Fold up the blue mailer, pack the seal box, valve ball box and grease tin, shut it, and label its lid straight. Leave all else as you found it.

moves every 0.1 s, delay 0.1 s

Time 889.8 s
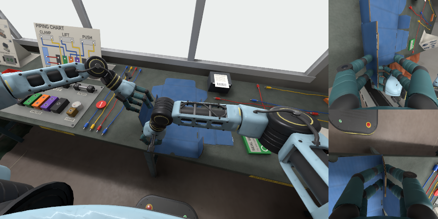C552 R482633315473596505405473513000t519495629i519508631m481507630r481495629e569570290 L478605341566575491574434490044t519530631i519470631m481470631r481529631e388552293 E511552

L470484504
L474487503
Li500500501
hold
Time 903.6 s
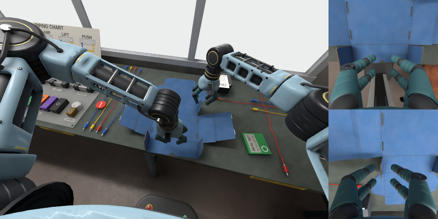C552 R543616358496600500401496515032t519476631i519524631m481524631r481476631e579556289 L503616310512598514598490484031t519524631i519477631m481476631r481524631e426534313 E511552

L443509505513499506500
L450517504514499504500e469504487
L468515502511499502500
hold
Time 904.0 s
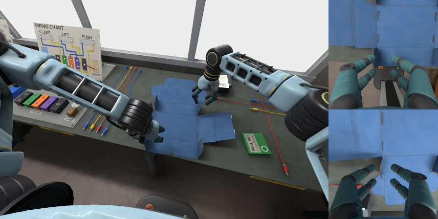C552 R543617358496600501401496515032t519476631i519524631m481524631r481476631e579556289 L482619313506596529599499484031t519524631i519477631m481476631r481524631e411533308 E511552

hold
L500500499
hold
R500499498
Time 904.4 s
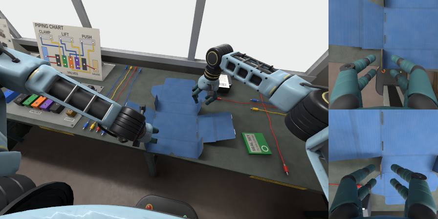C552 R543616358496600501401496515032t519476631i519524631m481524631r481476631e579556289 L478621313505594533599500485031t519524631i519477631m481476631r481524631e409533307 E511552

hold
hold
L501500498
hold
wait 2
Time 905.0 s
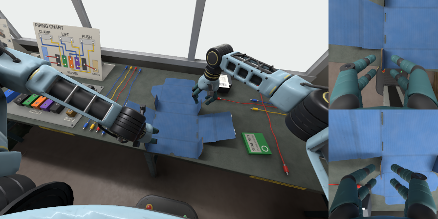C552 R543616358496600501401496515032t519476631i519524631m481524631r481476631e579556289 L479621313505594533599500485031t519524631i519477631m481476631r481524631e410533307 E511552

R500513499 L500513499506500499500e502517506
R499526499 L499526499512500499500e508531511
R499535499 L499531498517500498500e513535514
R500535499 L499527498518500497500e519531512
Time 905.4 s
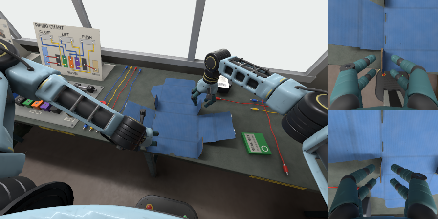C552 R543622358496600501401496515032t519476631i519524631m481524631r481476631e579558289 L478627313505591542599501485031t519524631i519477631m481476631r481524631e411538309 E511552

R500523499 L500520497519501497500
L500515496520500497500
R500502498 L501512496520500497500e538517513
L501511496519500497500e559500515
